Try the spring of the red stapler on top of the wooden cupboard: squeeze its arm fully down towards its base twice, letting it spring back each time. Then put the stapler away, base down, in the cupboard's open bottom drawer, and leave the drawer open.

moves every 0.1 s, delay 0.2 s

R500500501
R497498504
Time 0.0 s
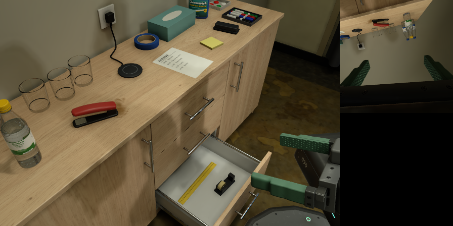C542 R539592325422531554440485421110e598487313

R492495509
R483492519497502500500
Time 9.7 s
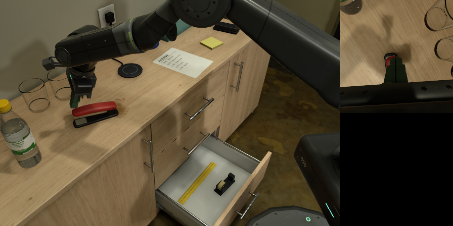C542 R426649423463593502459482590000e517547381

R499516499
R498520498
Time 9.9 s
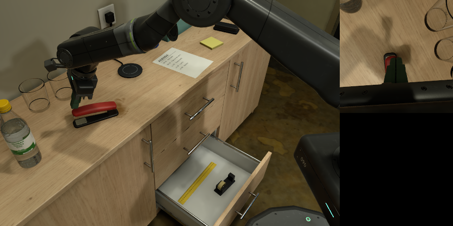C542 R426650423462592502458481589000e517547381

R498523498
R499524499
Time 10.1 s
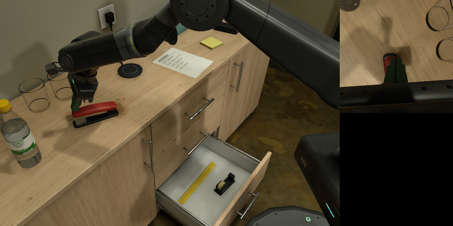C542 R426653423461592502459480589000e516549381

R499523499
R500521499
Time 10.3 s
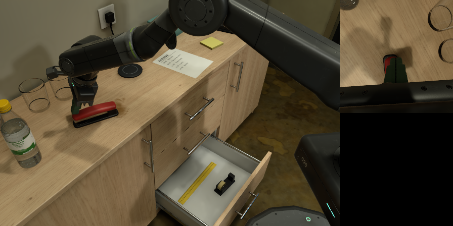C542 R425656423461592502459480589000e516552382

R499501500500500500500
hold
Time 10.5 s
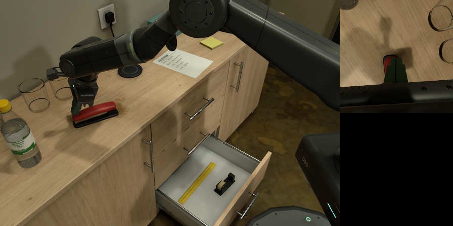C542 R425656423460592502459480589000e515553382

hold
hold
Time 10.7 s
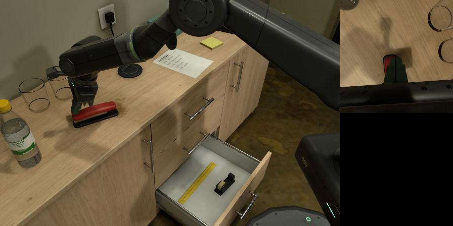C542 R425654423460592502459480589000e516552382

R499507500
R499506500
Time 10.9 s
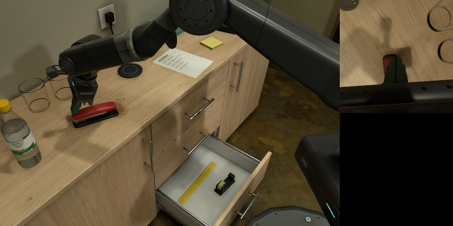C542 R425655423461592502459480589000e516551382

hold
R500505499
R500504499
R501504499
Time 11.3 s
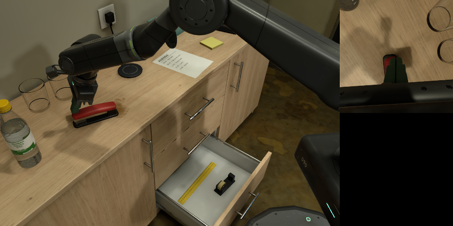C542 R425654423461592502459480589000e516551382

R501504499
R501504499
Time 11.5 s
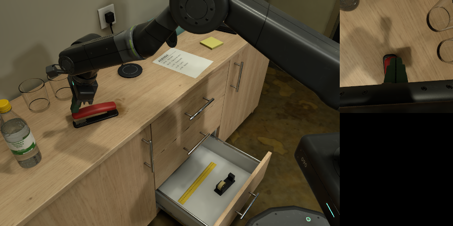C542 R425654423460592502459480589000e516551381

R501504499
R501503499
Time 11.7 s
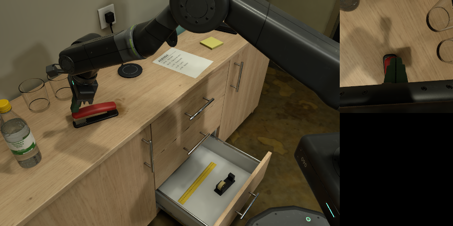C542 R425654423460592503459480589000e516550381

R501502499
R501505499
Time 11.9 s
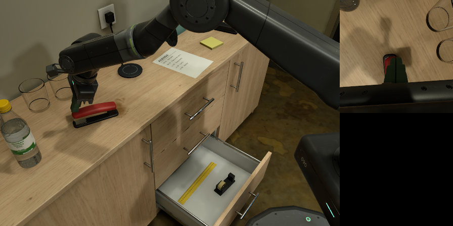C542 R426654423460592503459480589000e516550381

R501509499
R501512499
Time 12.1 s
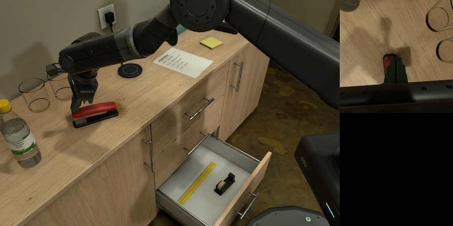C542 R426653423460592503459480589000e516550381

R501513499
R502514499
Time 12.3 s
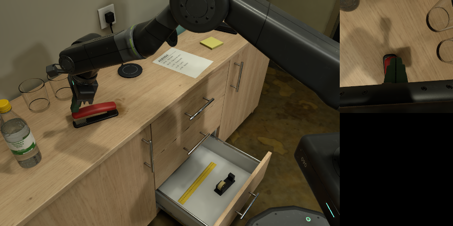C542 R425654423460592503459480589000e516550381

R502514499
R502513499
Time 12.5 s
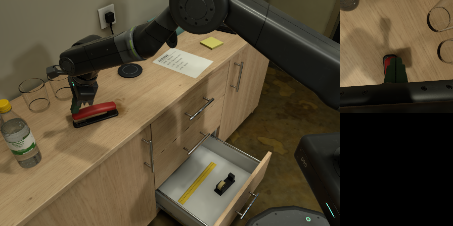C542 R425655423460591503459479589000e516551382

R503512499
hold
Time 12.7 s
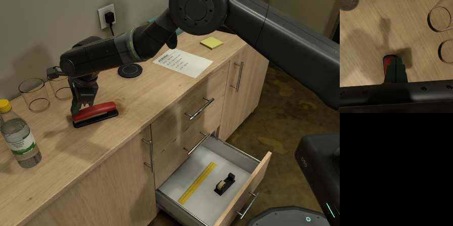C542 R425656423459591503459479589000e516551382

hold
R503513499
R503514499
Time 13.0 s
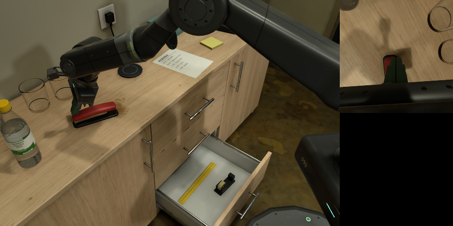C542 R425656423459591503459479589000e516551382

R503515499
hold
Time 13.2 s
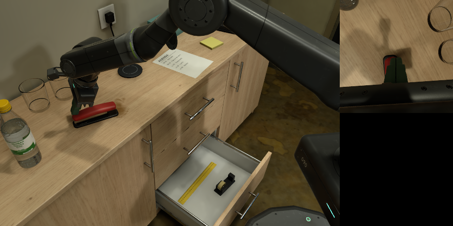C542 R425656423459591503459479589000e516551382

R503515500
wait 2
R503508500
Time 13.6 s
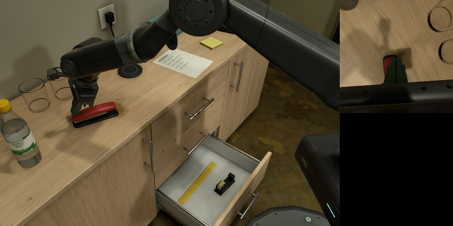C542 R425656423459591503459479589000e515552382

R504501500
R505488500
R506479501
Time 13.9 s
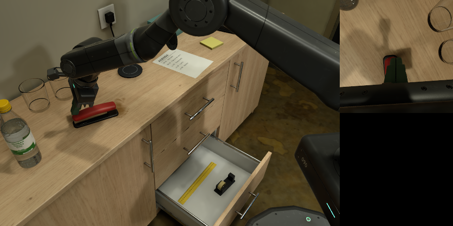C542 R425656423459591503459479589000e516552382

R512477502499499501500
R519478503497499504540
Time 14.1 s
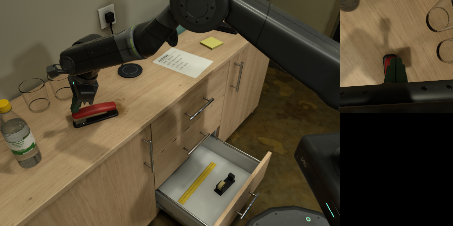C542 R426653423460591503459479589000e517549381

R528484505496498507540
R532493506495498509540
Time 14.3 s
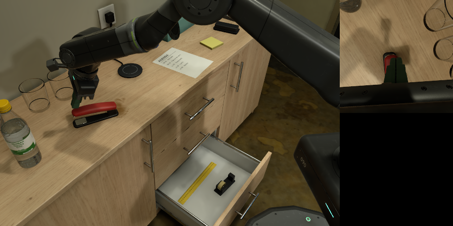C542 R428649424460591502458480589000e519545382

R527500505496498507540
R517503503498499504534
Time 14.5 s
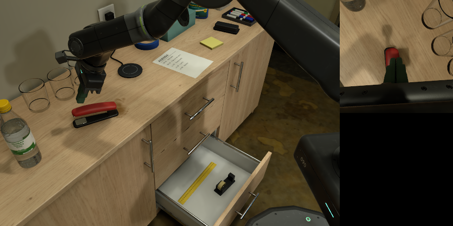C542 R433645425455589499458481589010e523538384

R508504500
hold
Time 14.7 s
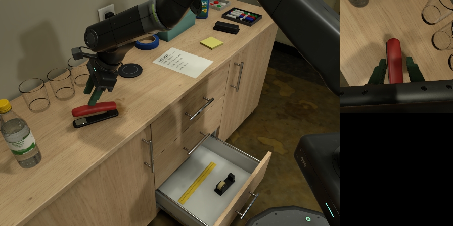C542 R439645426450586495458481589040e526534387

hold
hold
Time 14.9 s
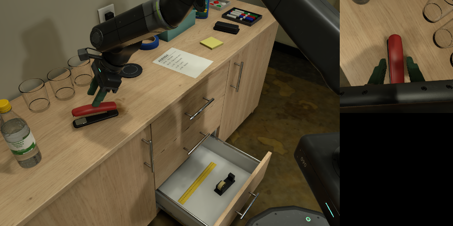C542 R441646426449586495458481589040e527534388

hold
hold
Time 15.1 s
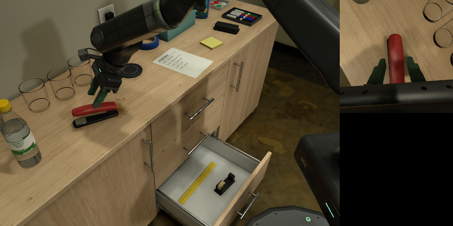C542 R441646426449586494458481589052e527534388

hold
hold
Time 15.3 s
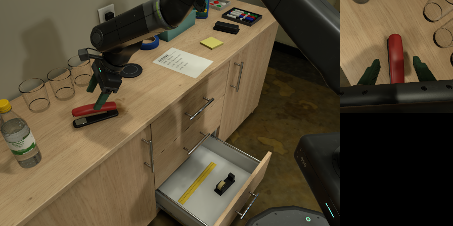C542 R441646426449586494458481589066e527534388

R499503499
R497509499
R494518500500501500500
R493525500
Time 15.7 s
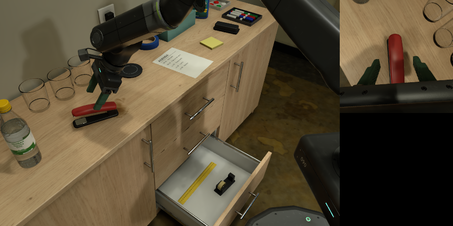C542 R441647426449586494458481589066e527534388

R494526501500501500500
R496521502
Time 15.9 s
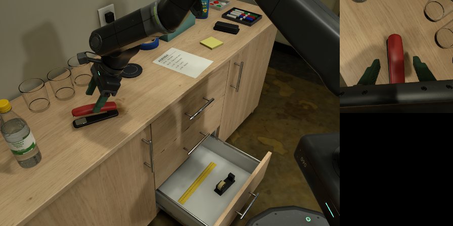C542 R439650427449586495459481589066e525537388

R498515502500501501500
R499510501
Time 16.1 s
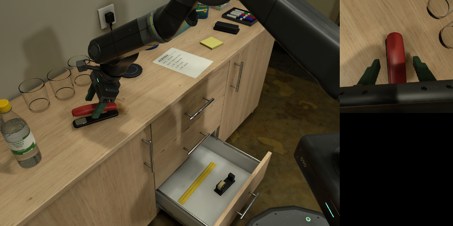C542 R438656427449586495459481589066e523542389

R500506500
hold
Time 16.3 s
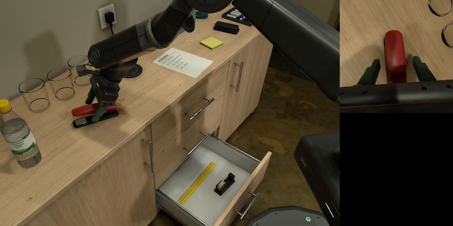C542 R437660427449586495460481590066e522545390

hold
R501498499500500500460
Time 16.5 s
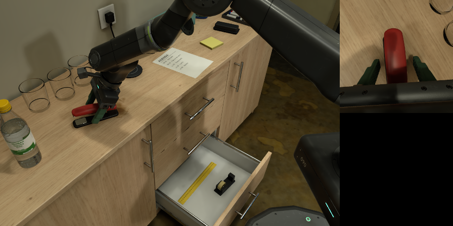C542 R437662428449586495460481590066e521546390

R501498499500500500460
R501499499500500500460
hold
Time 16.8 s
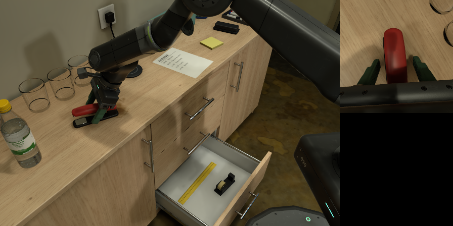C542 R437662428449586495460481590066e521546390

R501499500501500500460
R501498500501500500460
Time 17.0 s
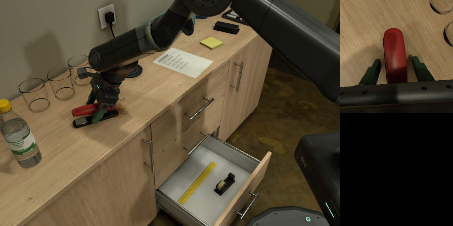C542 R437662427449586495460481590051e521546390

hold
hold
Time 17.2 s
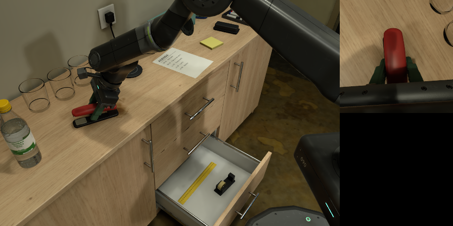C542 R437662428449586495460481590036e521546390

R501499500500500500500
hold
hold
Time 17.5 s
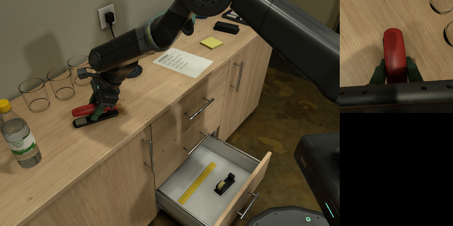C542 R437662428449586495460481590036e521546390

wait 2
R502491498
R505481497
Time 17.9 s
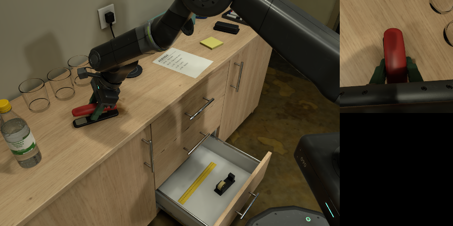C542 R437662428449586495460481590036e521546390

R514468494
R525461490
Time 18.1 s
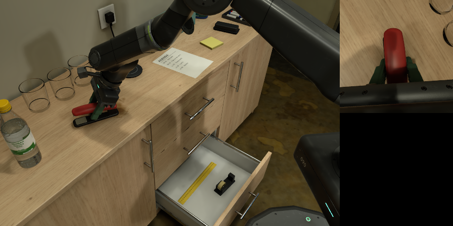C542 R437660427449586495460481590036e521546390

R535462488
R542469486500499500500
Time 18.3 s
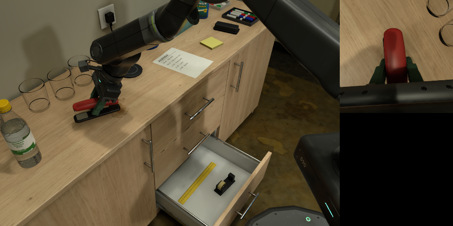C542 R441653426449586495460481590036e524540389

R548480486500498500500
R552489486500498499500
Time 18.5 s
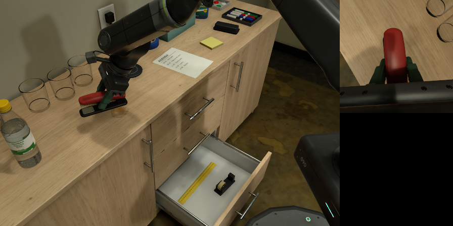C542 R448645424449586496460481590036e529530387

R554499488500497499500
R554506490500497500500
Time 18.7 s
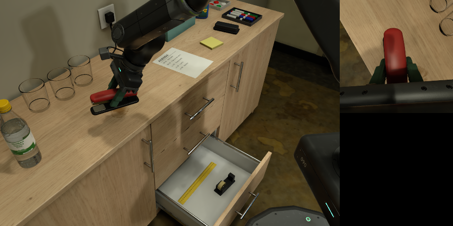C542 R459642421449586495459481589036e535522385

R554513493500497500500
R552519495500497500500
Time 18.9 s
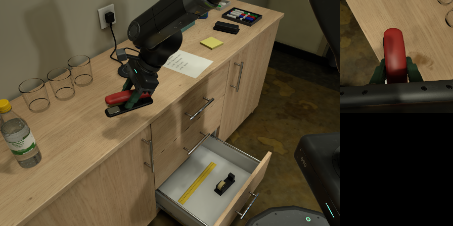C542 R470642418449586494457481588036e540516385

R549524497499497499500
R547529500499497499500
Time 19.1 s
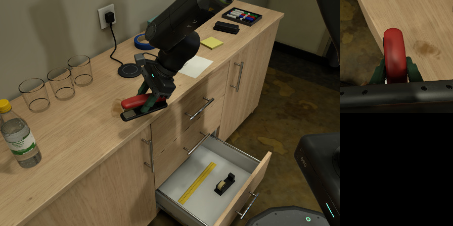C542 R481646417449586493455480587036e544514388

R545532503500497500500
R542534504500497500500
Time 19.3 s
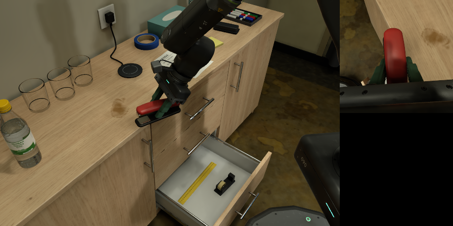C542 R491651417450586491453481587036e546514392

R539537506500497500500
R537540508500497500500
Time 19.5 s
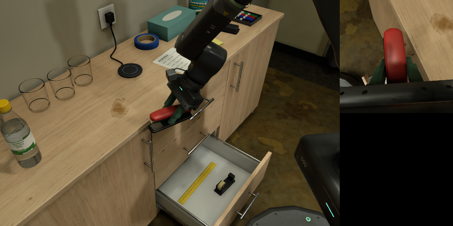C542 R500659418449586490452481586036e547517398

R534542509500497500500
R531543511501497500500
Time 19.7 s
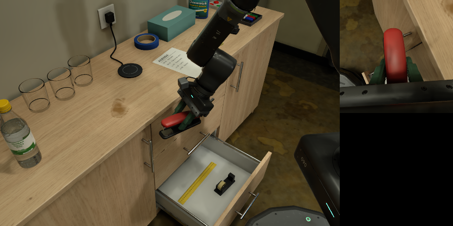C542 R508667419450586489450481585036e548523406

R528544512501497500500
R526545513500497500500
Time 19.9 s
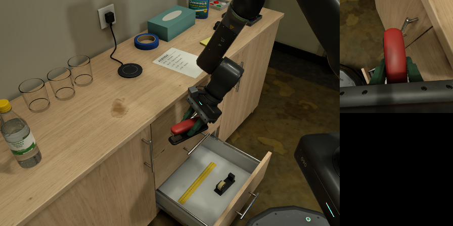C542 R515676422450586488448481583036e549530415

R523546514500497500500
R521547515501497500500
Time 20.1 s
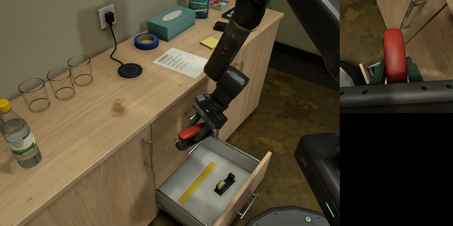C542 R521686424450586487446481582036e551539423

R518548515
R516548515500498499500
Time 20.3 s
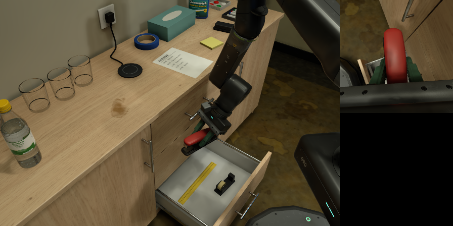C542 R525697428450586486444481581036e553549430

R513549515500497499500
R511550515501497500500
